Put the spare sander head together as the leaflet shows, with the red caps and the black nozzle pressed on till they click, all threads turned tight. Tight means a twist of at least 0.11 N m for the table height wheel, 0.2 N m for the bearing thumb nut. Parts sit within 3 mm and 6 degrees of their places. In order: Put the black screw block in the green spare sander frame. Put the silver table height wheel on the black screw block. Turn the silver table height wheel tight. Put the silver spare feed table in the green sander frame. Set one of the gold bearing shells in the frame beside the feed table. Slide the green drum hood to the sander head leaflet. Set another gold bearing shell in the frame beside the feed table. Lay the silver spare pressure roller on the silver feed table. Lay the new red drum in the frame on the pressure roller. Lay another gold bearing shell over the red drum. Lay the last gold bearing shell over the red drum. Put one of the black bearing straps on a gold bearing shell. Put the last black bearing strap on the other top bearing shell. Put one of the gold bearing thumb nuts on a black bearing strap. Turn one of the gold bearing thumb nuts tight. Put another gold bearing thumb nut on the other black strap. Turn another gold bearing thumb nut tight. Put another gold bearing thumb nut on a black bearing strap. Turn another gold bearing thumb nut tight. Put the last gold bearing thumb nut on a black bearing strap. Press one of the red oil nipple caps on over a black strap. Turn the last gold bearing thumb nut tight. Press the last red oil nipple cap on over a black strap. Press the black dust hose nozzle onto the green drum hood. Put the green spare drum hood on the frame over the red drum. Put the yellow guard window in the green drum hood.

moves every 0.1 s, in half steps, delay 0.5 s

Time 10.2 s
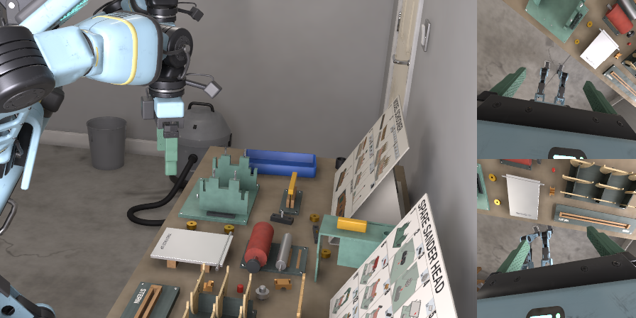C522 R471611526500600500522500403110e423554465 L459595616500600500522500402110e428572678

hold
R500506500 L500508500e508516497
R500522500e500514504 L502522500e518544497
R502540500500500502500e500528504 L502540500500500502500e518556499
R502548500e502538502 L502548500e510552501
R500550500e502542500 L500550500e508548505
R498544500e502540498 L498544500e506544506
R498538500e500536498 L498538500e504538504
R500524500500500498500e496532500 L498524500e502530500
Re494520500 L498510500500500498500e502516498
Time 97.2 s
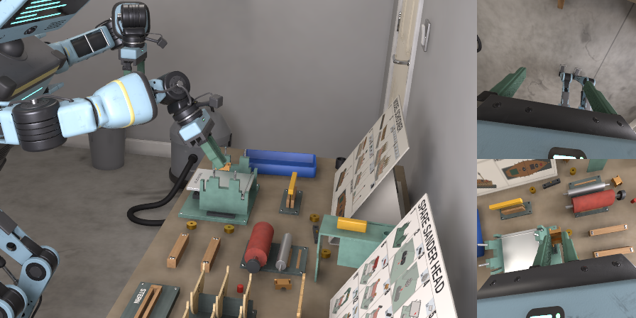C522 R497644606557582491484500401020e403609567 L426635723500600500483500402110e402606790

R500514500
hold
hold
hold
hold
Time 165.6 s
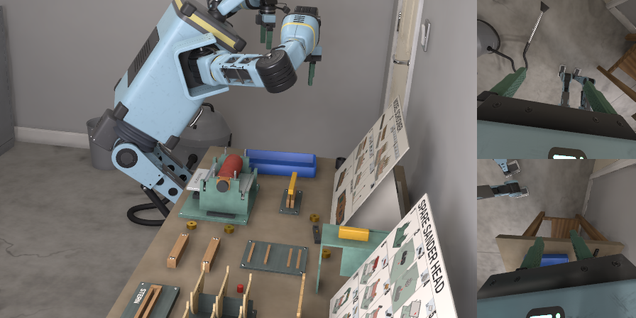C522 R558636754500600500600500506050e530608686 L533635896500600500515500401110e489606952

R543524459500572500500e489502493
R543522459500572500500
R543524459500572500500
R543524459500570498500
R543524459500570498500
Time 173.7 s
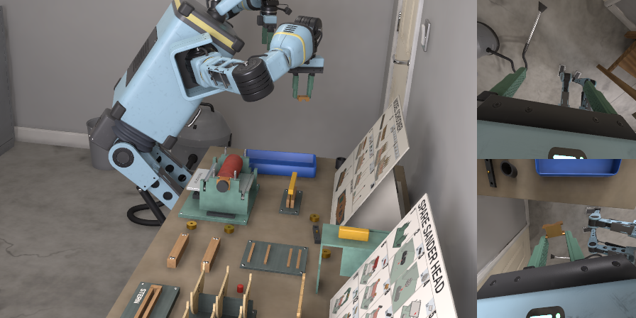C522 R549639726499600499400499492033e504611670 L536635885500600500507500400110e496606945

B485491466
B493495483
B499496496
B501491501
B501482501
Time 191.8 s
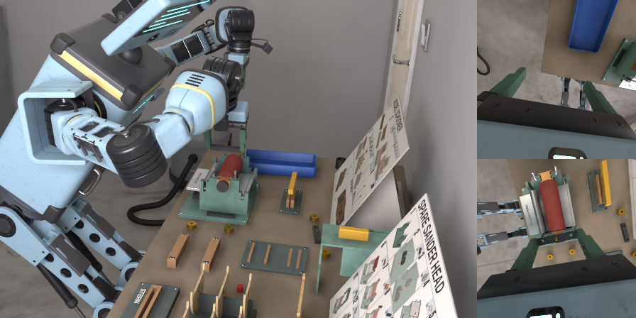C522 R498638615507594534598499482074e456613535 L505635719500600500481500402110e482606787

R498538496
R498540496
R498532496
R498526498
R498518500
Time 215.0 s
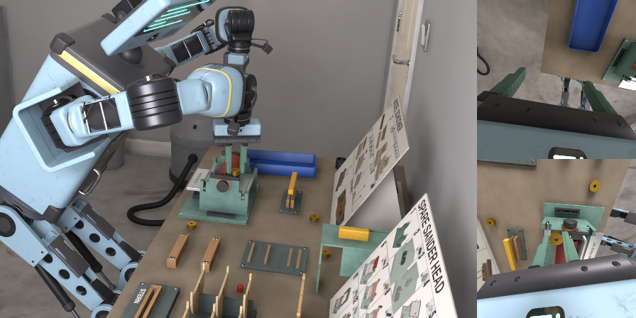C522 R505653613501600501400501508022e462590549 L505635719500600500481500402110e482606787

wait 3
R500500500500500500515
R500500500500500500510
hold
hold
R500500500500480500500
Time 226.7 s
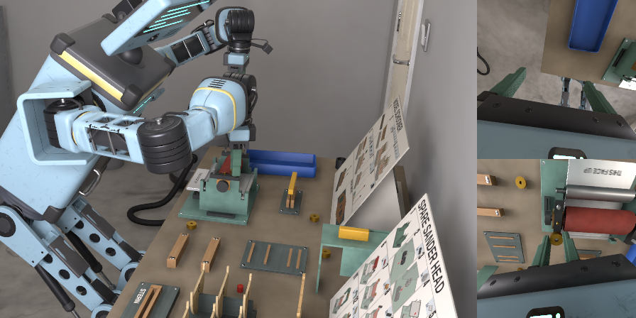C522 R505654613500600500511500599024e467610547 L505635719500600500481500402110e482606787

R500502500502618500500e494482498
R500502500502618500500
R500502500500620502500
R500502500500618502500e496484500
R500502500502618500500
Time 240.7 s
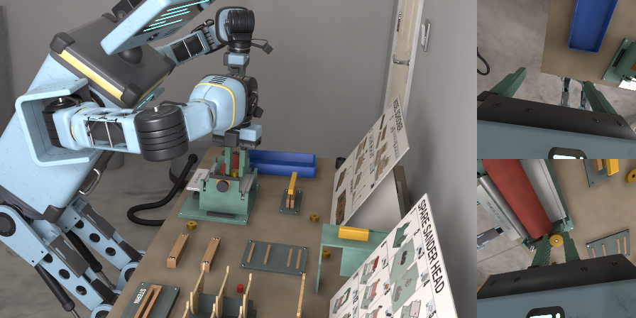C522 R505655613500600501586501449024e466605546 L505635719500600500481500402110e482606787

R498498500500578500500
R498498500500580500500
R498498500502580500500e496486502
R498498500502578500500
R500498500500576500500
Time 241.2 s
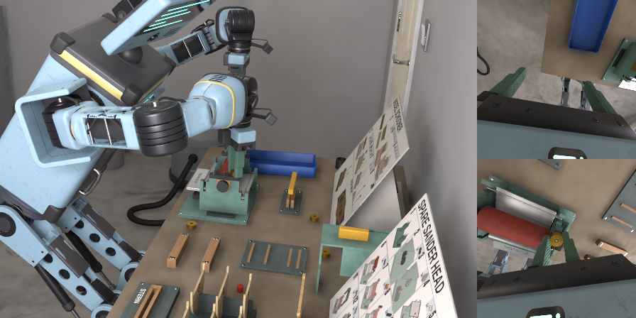C522 R505655613500600501529501404024e465602547 L505635719500600500481500402110e482606787

R500498500500558500500
R502498500500538500500
R500498500500530500500e496488500
R500500500500496500500
hold
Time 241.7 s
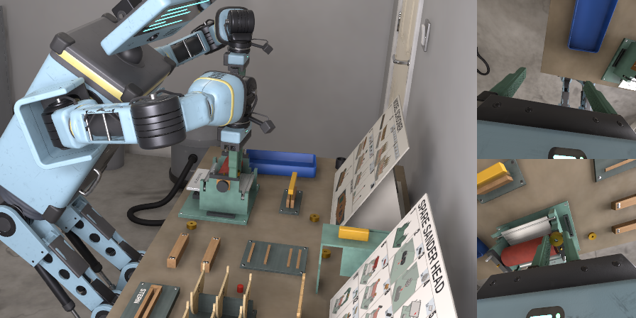C522 R504655613500600501451501413023e465599547 L505635719500600500481500402110e482606787

hold
hold
hold
R500500500500510500500
R500500500500520500500
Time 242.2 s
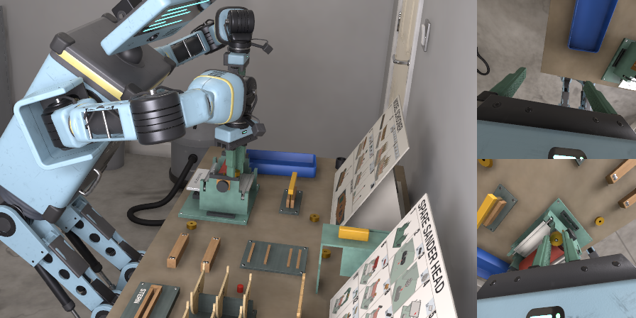C522 R505655613500600500440501420022e464598547 L505635719500600500481500402110e482606787

R500500500500516500500
R500500500500508500500
hold
hold
R500500500500504500515
R500500500500504500510
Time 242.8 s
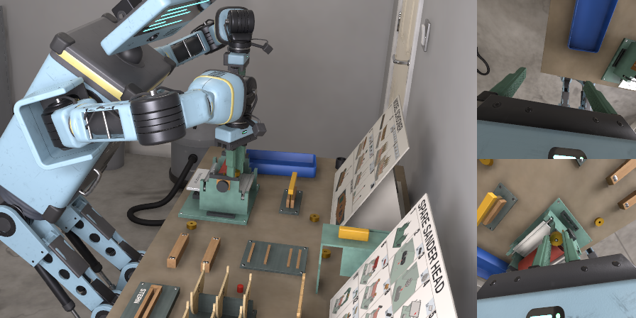C522 R505655613500600500434500424022e464598547 L505635719500600500481500402110e482606787

hold
hold
hold
hold
R498472498500492500500
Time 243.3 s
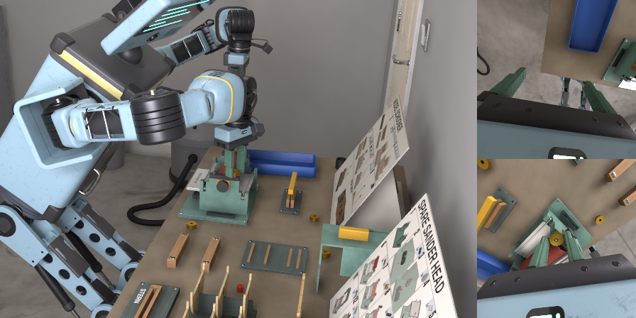C522 R505655613500600500433500426032e464597547 L505635719500600500481500402110e482606787

R496448498500482500508
R489450493500462500500
R481468485500440500500
R472484478500430500500
R466498474500430500500
R464510475500430500500e476516474
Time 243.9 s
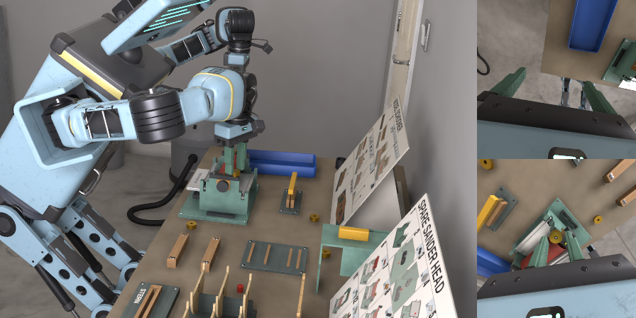C522 R504649613500600500437501422040e464595547 L505635719500600500481500402110e482606787

R466518476498428502500e476514474
R468522476498428502500
R468524478500428500500
R468526478500430500500
R472530480500430500500
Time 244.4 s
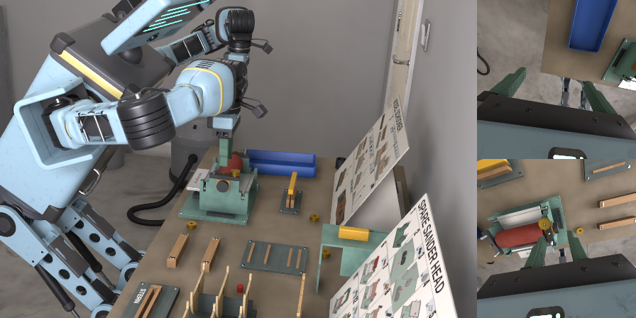C522 R496646608501600501494501400040e458598541 L505635719500600500481500402110e482606787

R475532482500428500500
R475534484500428500500e479520484
R477536484498430500500
R479536486498430500500
R481538487500428502500
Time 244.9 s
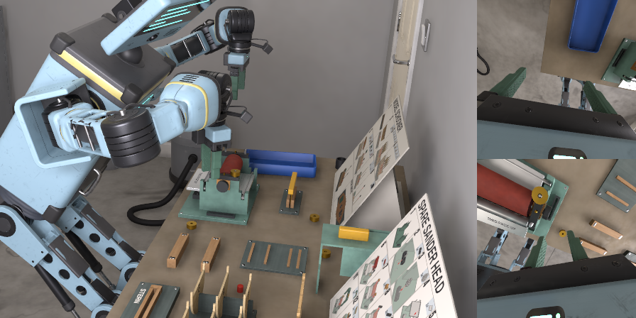C522 R487653601500600501564501423040e452605534 L505635719500600500481500402110e482606787

R483540487500428500500
R487542489500430500500e483520487
R489542493500430500500e490514495
R492540497500434500500
R494538498500440500500
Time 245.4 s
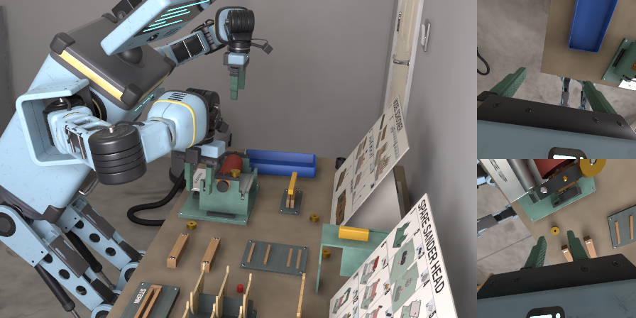C522 R482664597499600500598501480040e446612529 L505635719500600500481500402110e482606787

R498530498500454500500
R500518498500468500500
R500510498500484500500
R500504500
hold
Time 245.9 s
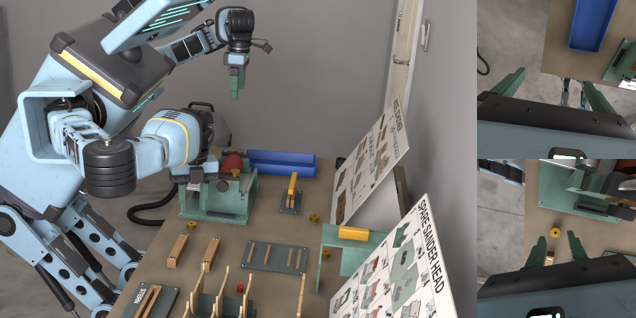C522 R479674595499600500594500535040e444618527 L505635719500600500481500402110e482606787

hold
hold
R500510496500500498500
R499522492
R498524494
R498520498
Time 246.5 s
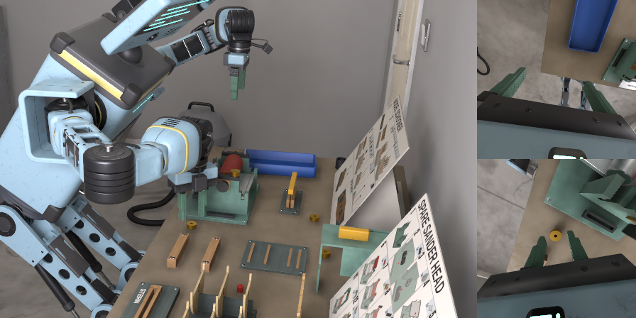C522 R479676595499600500587500549040e443619527 L505635719500600500481500402110e482606787

R500512500
hold
hold
hold
R500500500500500500492
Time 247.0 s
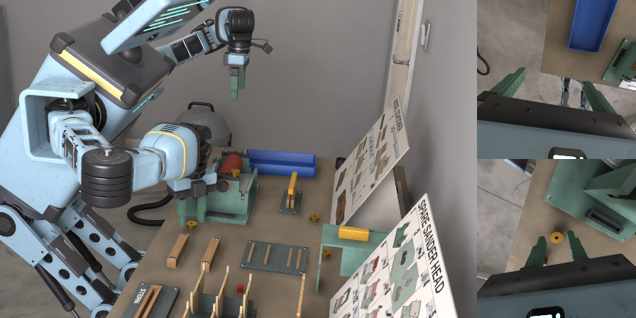C522 R479681594500600500587500549040e442622526 L505635719500600500481500402110e482606787

hold
hold
R500500500500500500492
hold
R500500500500500500492
hold
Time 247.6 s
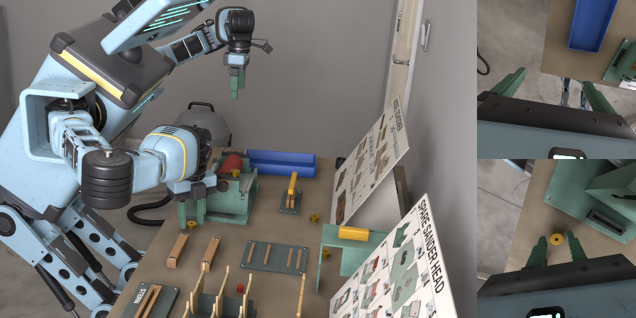C522 R479682594500600500587500549032e442622526 L505635719500600500481500402110e482606787

hold
hold
R500500500500500500492
hold
hold
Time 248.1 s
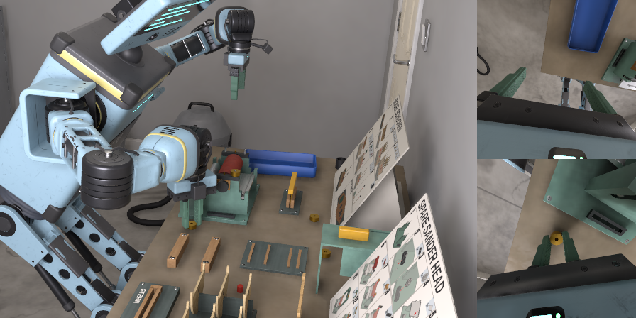C522 R479682594500600500587500549023e442622526 L505635719500600500481500402110e482606787

R502466502500494500500
R504430506500484500500
R511402515498466500500e521448512
R518388529498452500500
R530386548500444500500
R539398565500444500500
R546412579500444500500e580448572
R553424588500444500500e578452580
R557438596500444500500e579464592
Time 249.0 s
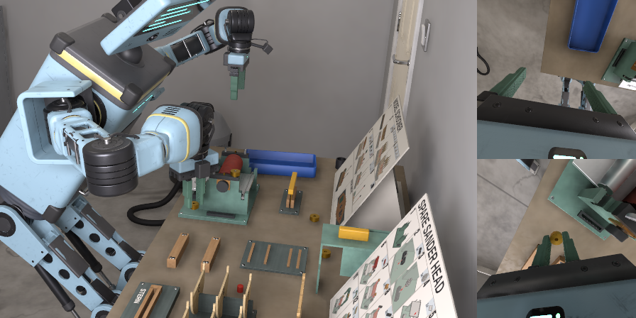C522 R481662598501600500573500568023e446612529 L505635719500600500481500402110e482606787

R560452602500444500500e573474597
R562468608500444498500e568482605
R562484610502444498500e560494606
R560512602502446498500e551512598
R553538586502450498500e540522583
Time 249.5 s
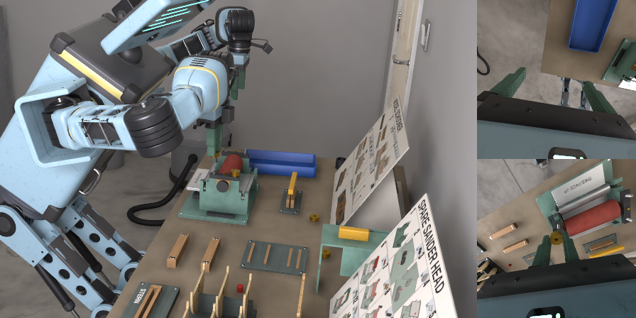C522 R494638619500600500528500596023e467600549 L505635719500600500481500402110e482606787

R534554556502460498500
R518554527502472498500
R507544508500486498500
R502530502500494500500
R500516500
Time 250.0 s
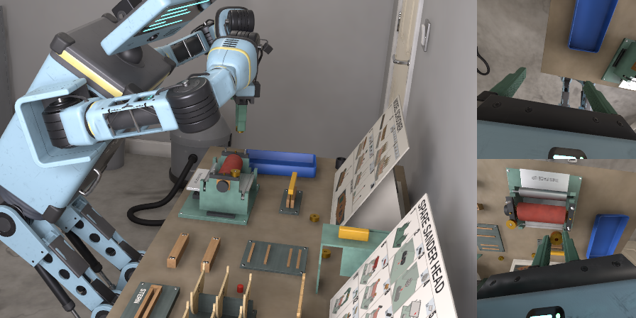C522 R510639649500600501473499596023e482600577 L505635719500600500481500402110e482606787

hold
hold
hold
R500502500
R498506500
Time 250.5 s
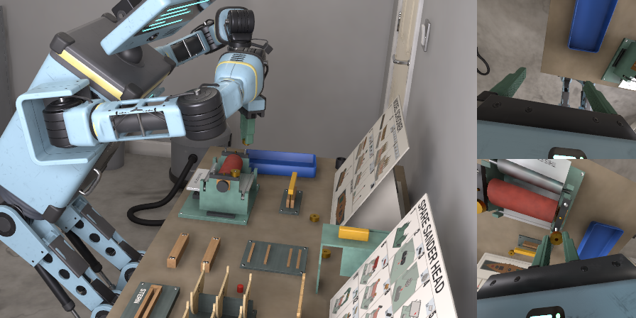C522 R512648651500600501464499593023e485606580 L505635719500600500481500402110e482606787

R496510500500500502500
R496510500
R498510500
R500510500
R500510500
R500510500
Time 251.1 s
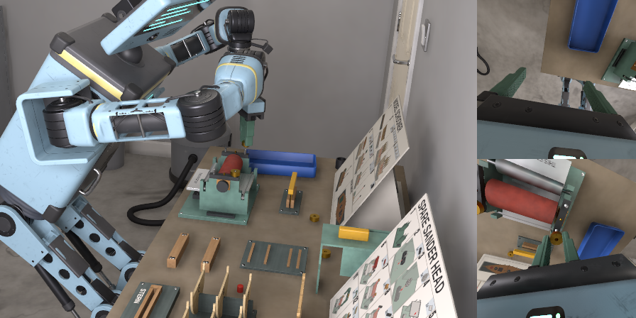C522 R511649651499600501464499593023e485606579 L505635719500600500481500402110e482606787

R500512500
R500510500
hold
hold
R500502500500548502500e496490498
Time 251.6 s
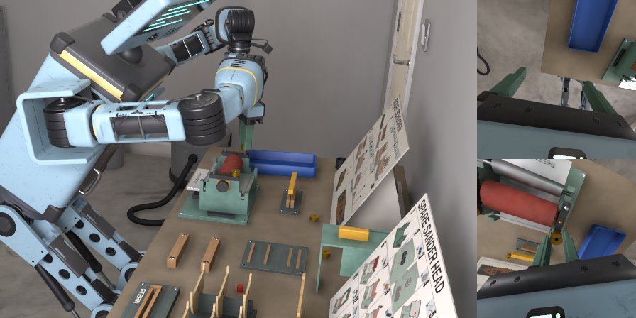C522 R511652651499600501464499593023e485608579 L505635719500600500481500402110e482606787

R500502500500596502500
R500502500498612502500
R500502500498612502500e496484498
R500502500498612500500
R500502500498614500500
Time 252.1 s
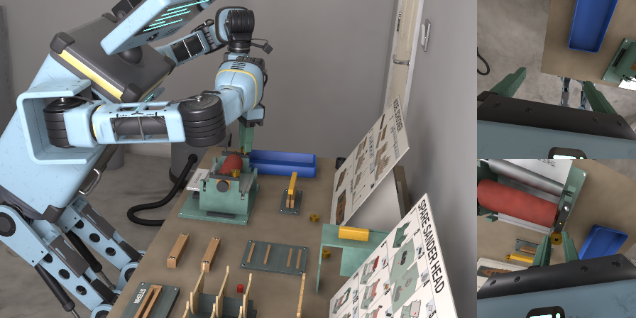C522 R511653651499600501488499599023e485608579 L505635719500600500481500402110e482606787

R500502500498614502500e496482500
R500504500500614502500
R500504498498612502500
R500504498498612502500e496484502
R500504498500614502500
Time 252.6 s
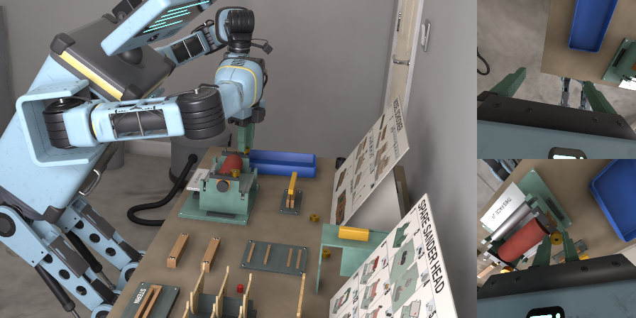C522 R511653651500600501574500568023e484604579 L505635719500600500481500402110e482606787

R500504498500614502500e494480500
R500504498498614504500
R500504498498612504500e494480502
R500504498498612502500
R500504498498614500500e492478501
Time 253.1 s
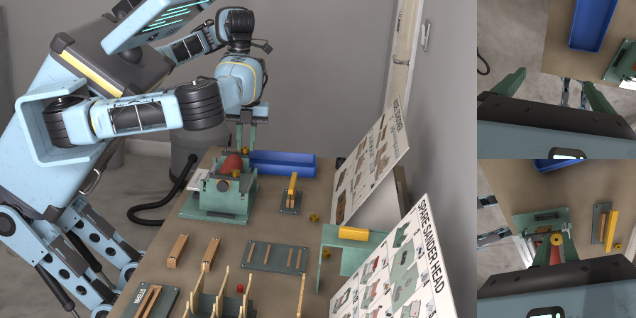C522 R511653651500600501591501458022e483599579 L505635719500600500481500402110e482606787

R500504498500614502500
R500504498498612502500e490474505
R500504498498614502500
R500504496498614502500e491472509
R500504496498612502500
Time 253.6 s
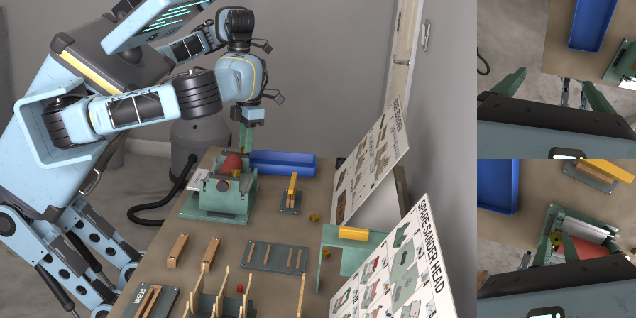C522 R512653651499600501518501402022e481593580 L505635719500600500481500402110e482606787

R498504496498612502500
R498504496498614502500e489470513
R498504496496606502500
R498504496496566502500
hold
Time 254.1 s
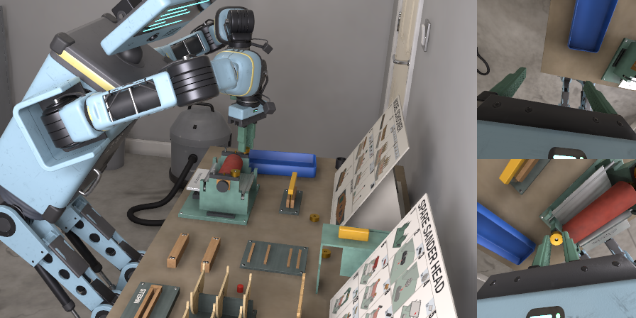C522 R512653651499600502416500445022e479586582 L505635719500600500481500402110e482606787

hold
hold
R500500500500500500500
hold
hold
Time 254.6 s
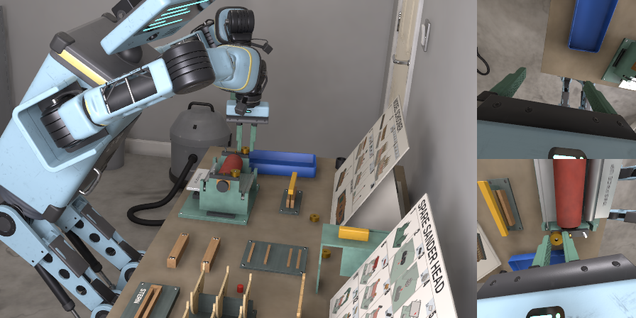C522 R511653651499600502400499504022e476581584 L505635719500600500481500402110e482606787

hold
R500500498500500500515
R500500498500500500510
R500500500
hold
R500500500500480500500
R500502500500436500500
R500504498500398500500e511528487
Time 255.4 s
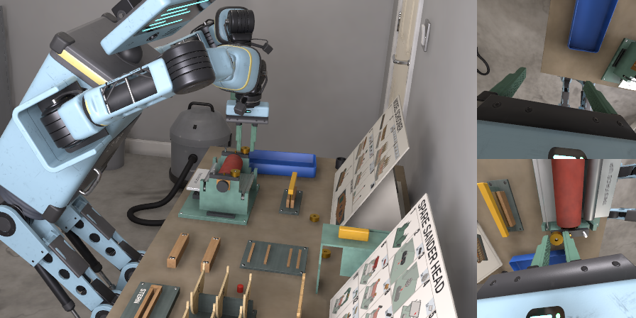C522 R511653651499600502400499505034e476581584 L505635719500600500481500402110e482606787

R500502498500386500500
R500500500500384498500e511528491
R500500502502382498500
R500500502502382500500e510526495
R500502500500384500500
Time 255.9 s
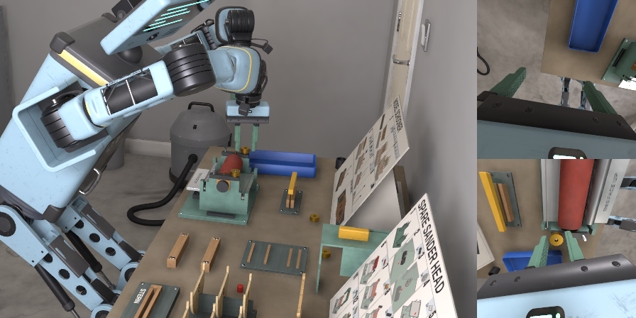C522 R511653651499600501404499473032e478585582 L505635719500600500481500402110e482606787

R500500500500384498500
R500500500500384500500e506520496
R500500500500382500500
R500500502502382500500
R500500500502384498500e506520498
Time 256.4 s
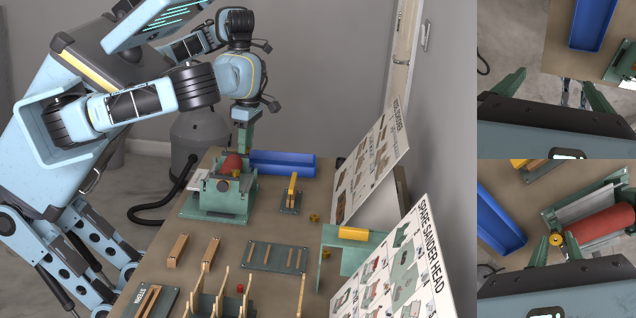C522 R511653651499600501492501400032e481592580 L505635719500600500481500402110e482606787

R500500500500384498500
R498500502500382498500e504514500
R500500502500384500500
R500500500500384500500
R500502500502382500500e504520498
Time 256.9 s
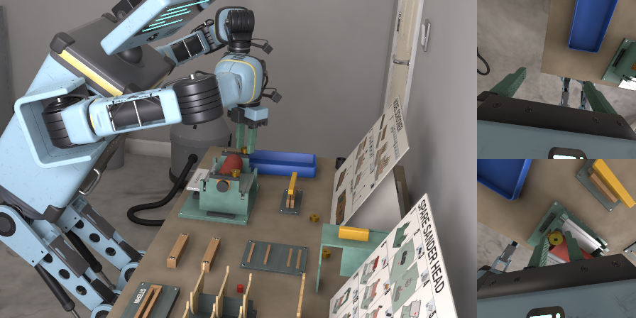C522 R511653651499600501585502447032e483599579 L505635719500600500481500402110e482606787

R500500500502382498500
R500500500502384498500e502512498
R500500500500382498500
R500500500500382498500
R500500502500384500500e502512502
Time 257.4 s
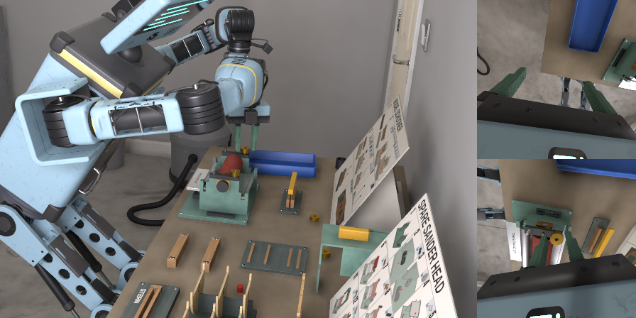C522 R511653651499600501590501543032e484604579 L505635719500600500481500402110e482606787

R500500500500384500500
R500500500502384498500
R500500500502384498500e502512500
R500500500500402500484
R500500502500446500500
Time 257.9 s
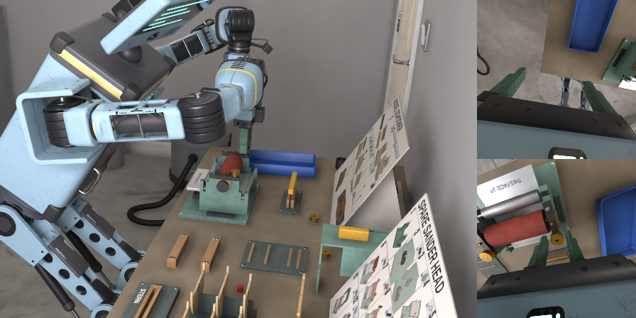C522 R511653651499600501502499600032e485608579 L505635719500600500481500402110e482606787

hold
hold
R500500500500518500500
R500500500500564500500e498492496
R500500500500602500490
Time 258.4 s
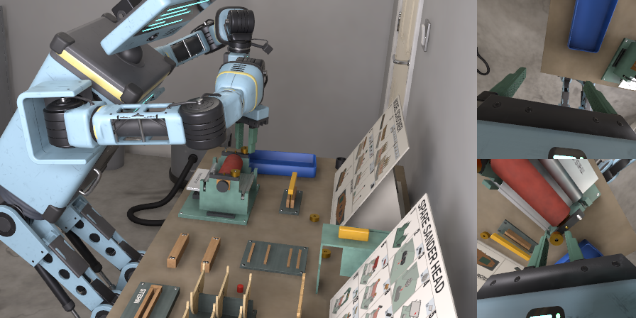C522 R511653651499600501418499557024e485611579 L505635719500600500481500402110e482606787

R500500500500616502500e498484498
R500500500500618502500
R500500500498620502500e498486502
R500500500498620502500
R500500500498618500500e496480500
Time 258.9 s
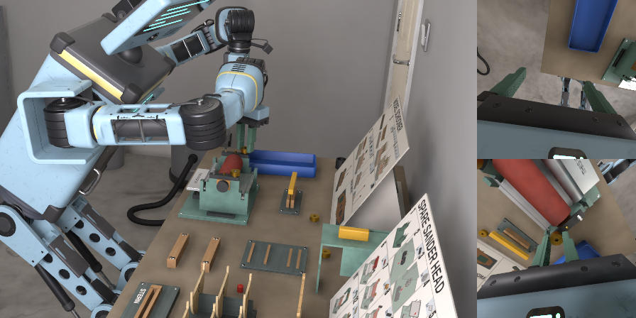C522 R511653651499600501438499579023e485610579 L505635719500600500481500402110e482606787

R500500500498618500500
R500500500500620502500
R500500500500618502500e496482500
R498500500498618502500
R498500500498620502500
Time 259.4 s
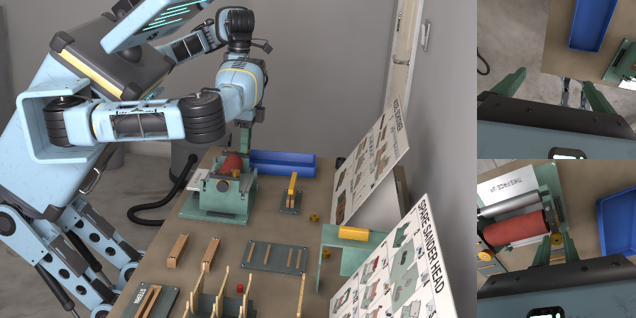C522 R511653651499600501553500585023e484605579 L505635719500600500481500402110e482606787

R498500500498618502500e496480504
R498502500498618502500
R498502500498620502500e494478502
R498502498500618504500
R498502498500618504500e494480502
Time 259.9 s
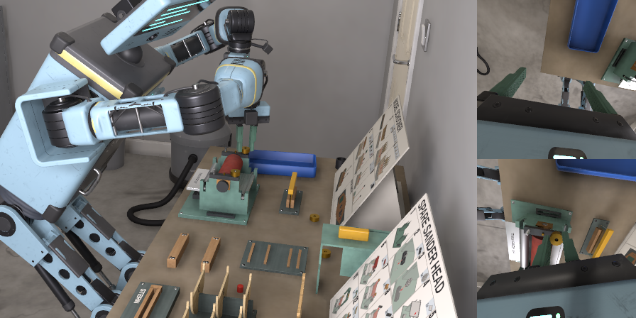C522 R511653651499600501599501489022e483601579 L505635719500600500481500402110e482606787

R498502500500618502500
R498502500498618502500e492474507
R498502500498618502500
R498502498500620502500e490472507
R498502498500620502500
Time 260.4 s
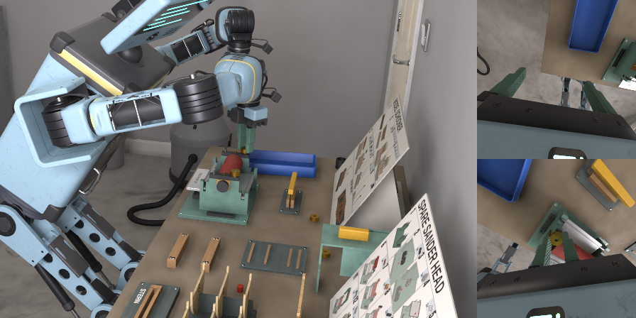C522 R511653651499600501544501410022e482595580 L505635719500600500481500402110e482606787

R498502498498618502500e491472511
R498502498498618502500
R498502498498618502500e487468515
R498502498498600502500
R498502498498554502500
